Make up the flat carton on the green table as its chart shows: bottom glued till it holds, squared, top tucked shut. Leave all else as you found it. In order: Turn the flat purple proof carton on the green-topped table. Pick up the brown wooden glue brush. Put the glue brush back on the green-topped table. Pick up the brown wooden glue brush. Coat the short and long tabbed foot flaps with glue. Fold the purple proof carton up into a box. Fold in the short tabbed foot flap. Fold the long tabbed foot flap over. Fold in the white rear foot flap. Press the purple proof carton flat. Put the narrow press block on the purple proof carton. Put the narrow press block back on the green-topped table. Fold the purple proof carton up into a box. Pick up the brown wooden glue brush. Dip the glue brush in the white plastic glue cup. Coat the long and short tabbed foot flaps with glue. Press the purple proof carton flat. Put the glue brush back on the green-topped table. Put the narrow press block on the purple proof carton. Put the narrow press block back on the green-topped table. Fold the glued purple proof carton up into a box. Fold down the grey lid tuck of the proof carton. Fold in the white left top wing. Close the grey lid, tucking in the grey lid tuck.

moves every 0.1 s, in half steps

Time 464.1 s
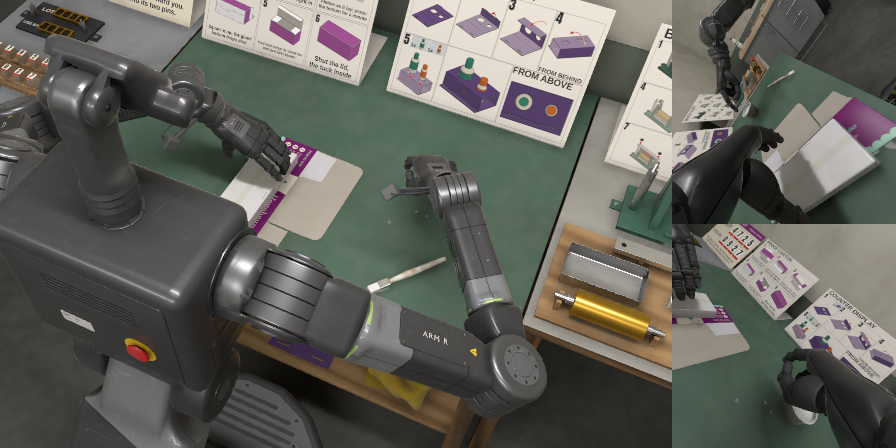C554 R548770461493598519497481598000t532578595i529610621m505540564r490538559l478537554e565734351 L468776484512597523411500546096t515512623i521394624m504394626r487393622l472396602e367740476

hold
hold
hold
hold
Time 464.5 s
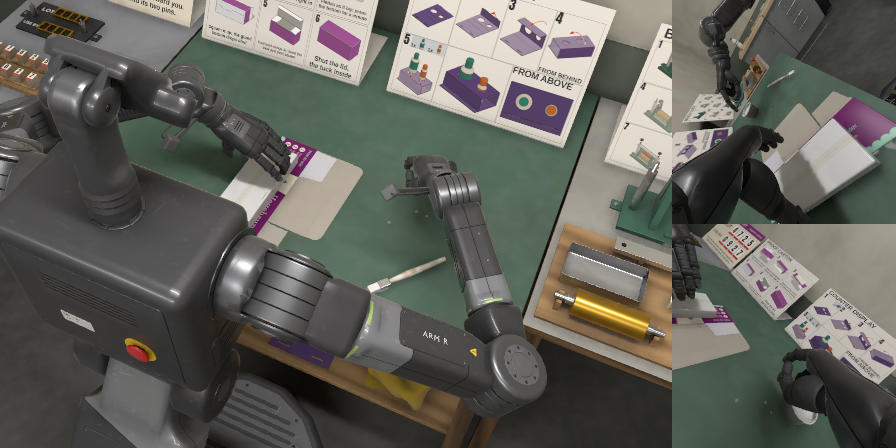C554 R548770461493598519497481598000t532578595i529610621m505540564r490538559l478537554e565734351 L468776484512597523411500546096t515512623i521394624m504394626r487393622l472396602e367740476

hold
hold
hold
hold
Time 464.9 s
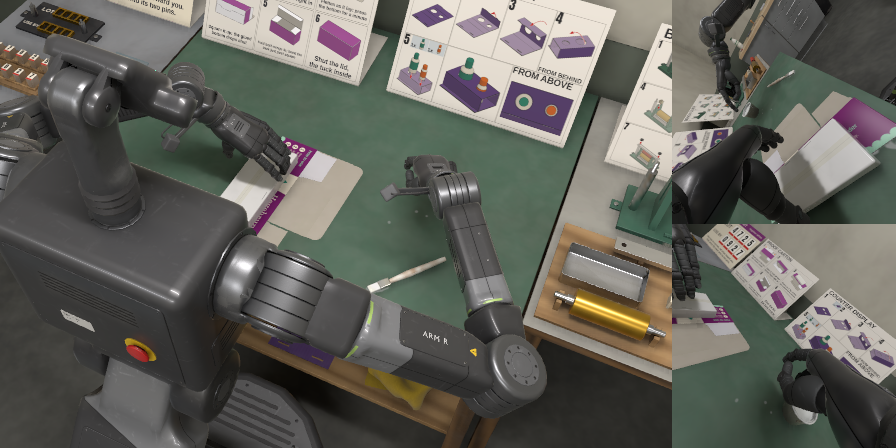C554 R548770461493598519497481598000t532578595i529610621m505540564r490538559l478537554e565734351 L468776484512597523411500546096t515512623i521394624m504394626r487393622l472396602e367740476

hold
hold
hold
hold
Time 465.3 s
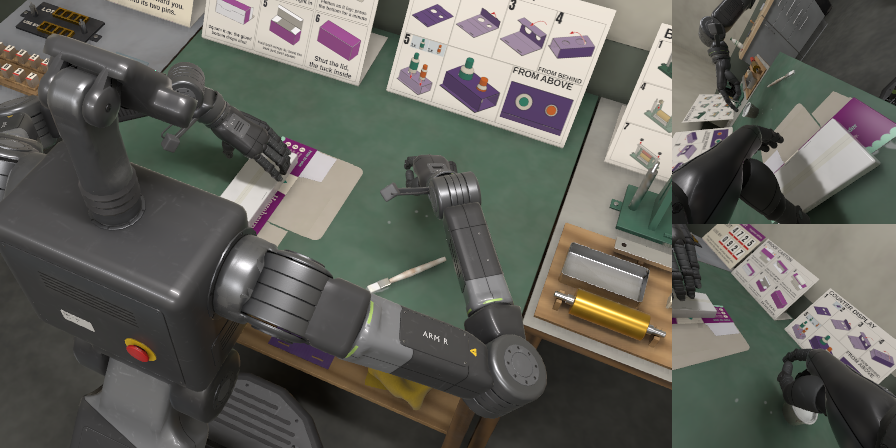C554 R548770461493598519497481598000t532578595i529610621m505540564r490538559l478537554e565734351 L468776484512597523411500546096t515512623i521394624m504394626r487393622l472396602e367740476

hold
hold
hold
hold
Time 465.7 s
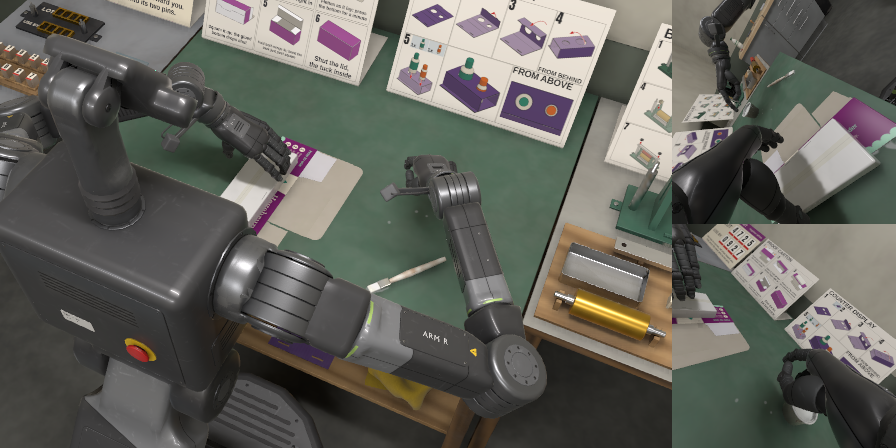C554 R548770461493598519497481598000t532578595i529610621m505540564r490538559l478537554e565734351 L468776484512597523411500546096t515512623i521394624m504394626r487393622l472396602e367740476

hold
hold
hold
hold
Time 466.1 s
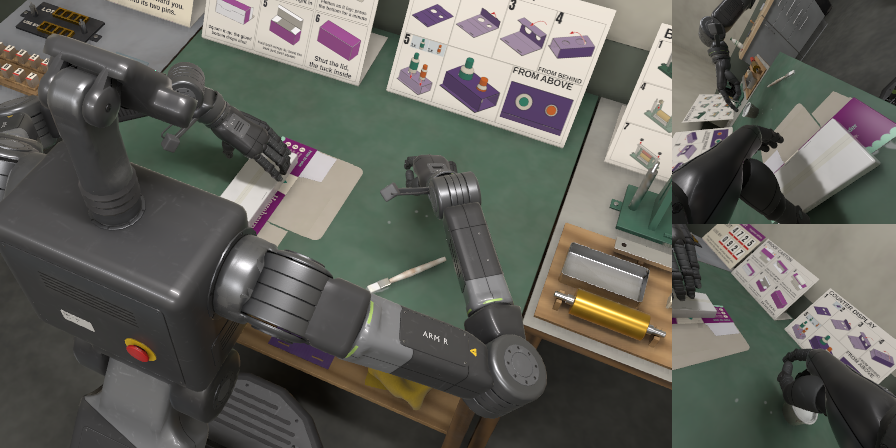C554 R548770461493598519497481598000t532578595i529610621m505540564r490538559l478537554e565734351 L468776484512597523411500546096t515512623i521394624m504394626r487393622l472396602e367740476

hold
hold
hold
hold
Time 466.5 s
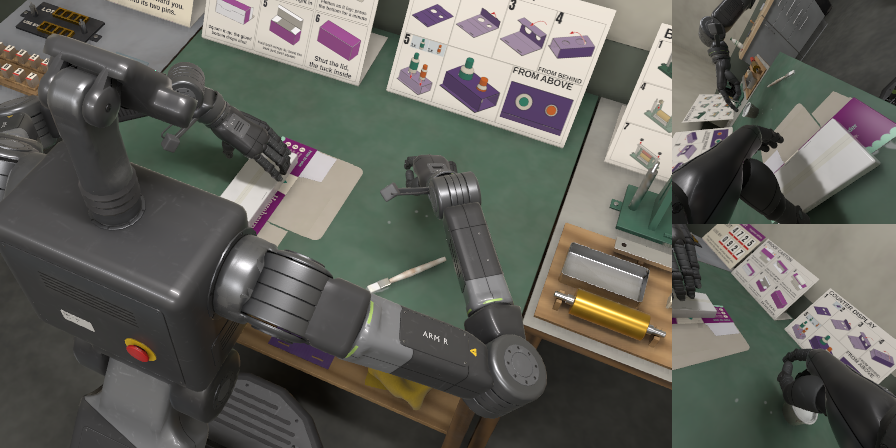C554 R548770461493598519497481598000t532578595i529610621m505540564r490538559l478537554e565734351 L468776484512597523411500546096t515512623i521394624m504394626r487393622l472396602e367740476

hold
hold
hold
L500510500
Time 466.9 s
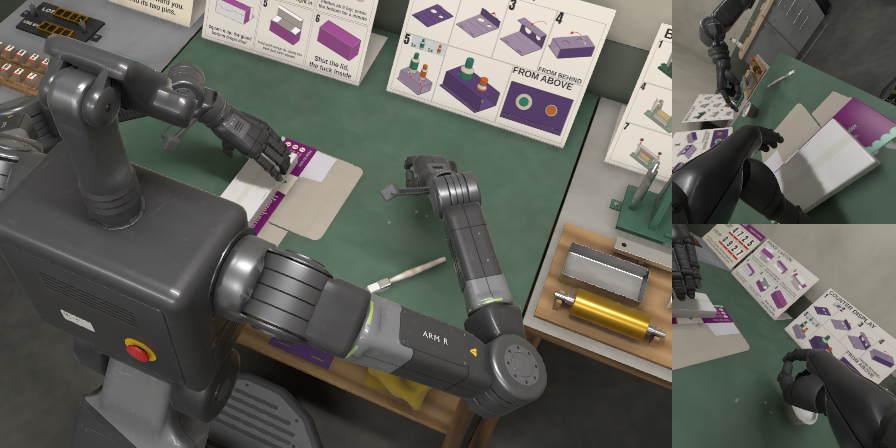C554 R548770461493598519497481598000t532578595i529610621m505540564r490538559l478537554e565734351 L468776484512597523411500546096t515512623i521394624m504394626r487393622l472396602e367740476

L500522500
L497532499
L497532499
L497532499
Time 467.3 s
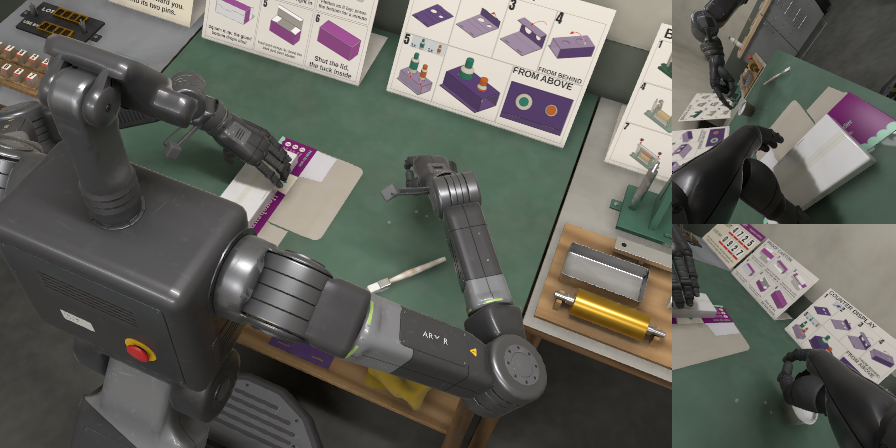C554 R548770461493598519497481598000t532578595i529610621m505540564r490538559l478537554e565734351 L468782484512597523411500546096t515512623i521394624m504394626r487393622l472396602e367742474

L499532498
L500530500
L500530500
L498520501
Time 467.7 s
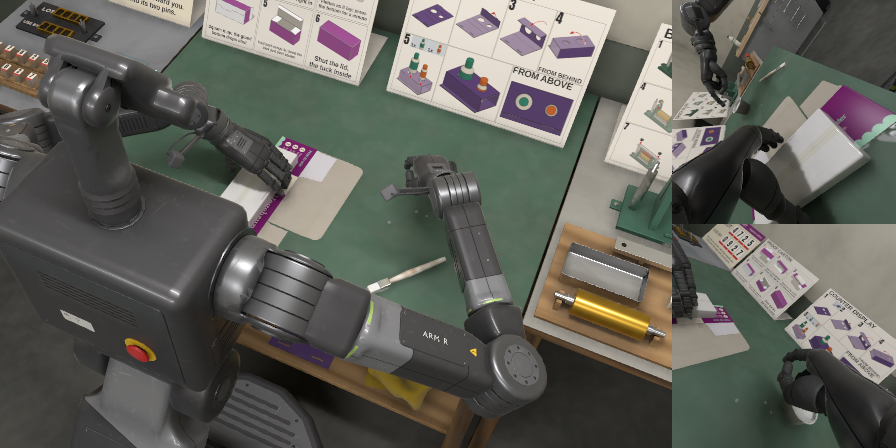C554 R548770461493598519497481598000t532578595i529610621m505540564r490538559l478537554e565734351 L469788484512597522411500546096t515512623i521394624m504394626r487393622l472396602e367744473

hold
hold
hold
Lt500489502i500510502m500505500r500505500l500503502
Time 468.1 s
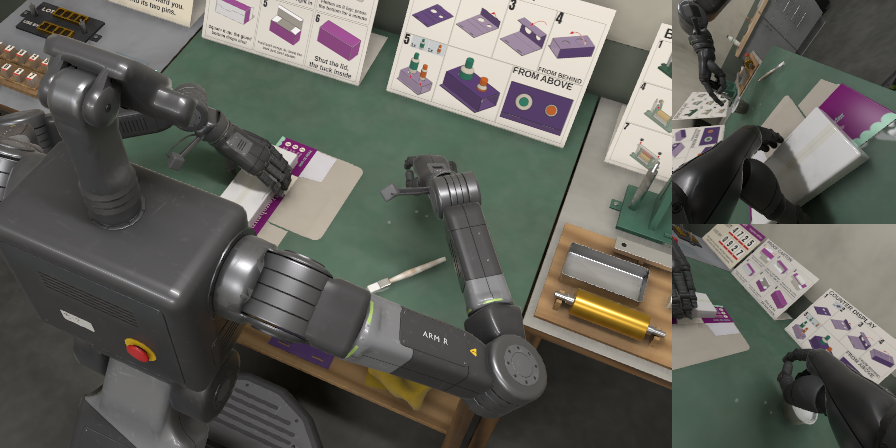C554 R548770461493598519497481598000t532578595i529610621m505540564r490538559l478537554e565734351 L469788484512597523411500546096t515512623i521394624m504394626r487393622l472396602e367745472

Lt500484502i500516502m500510500r500511500l500508504
Lt500491501i500514501m500511500r500512500l500509505
Lt500495500i500501500m500511500r500511500l500508504
Lt500487501i499505501m500500499r500504500l500503501
